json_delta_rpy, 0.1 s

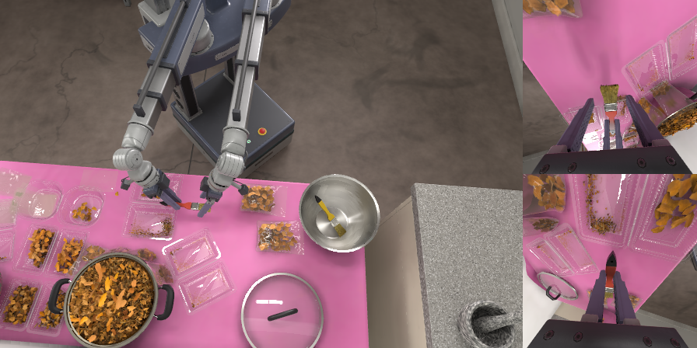R 491 -583 108, 45 16 -88, -70 67 -24, 13. L 547 -522 107, -14 -45 -88, 73 -65 22, 60. Camera 937 -631 1202, -29 27 -92, 65 76 2

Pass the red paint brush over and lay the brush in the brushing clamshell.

{"right": {"position": {"x": -10.8, "y": -16.0, "z": -1.3}, "rotation": {"roll": -0.1, "pitch": 0.9, "yaw": -1.3}, "grip": 0.00}, "left": {"position": {"x": 5.4, "y": 5.9, "z": -0.9}, "rotation": {"roll": 0.0, "pitch": -0.7, "yaw": 0.3}}}
